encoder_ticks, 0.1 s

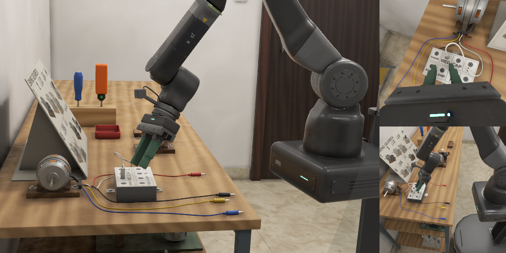R joints 21 46 99 71 25 -97, 538 -109 80, 53 22 -82, 25 -96 -10, 31. Torso joints 508. Camera 896 1153 484, -35 -91 -23, -94 35 4
2284,2573,3171,2861,2329,941,31,508

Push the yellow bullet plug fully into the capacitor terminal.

2249,2552,3179,2701,2329,1149,31,508
